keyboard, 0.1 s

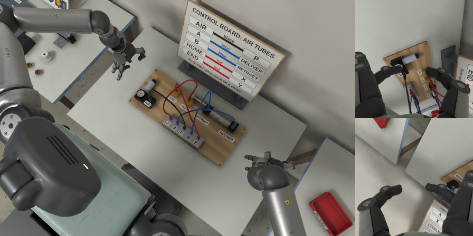R 352 938 119, 50 82 28, -86 50 9, 46, tips 0 -33 129, 23 102 130, 0 31 130, -23 101 131. L -206 998 576, 21 97 7, 84 -22 49, 46, tips 0 33 129, 23 -100 131, 0 -31 131, -23 -97 134. Base. Camera 1182, -1 95 30, 100 1 0

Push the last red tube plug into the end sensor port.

L> a21 r11 w8 i6 q1 j1
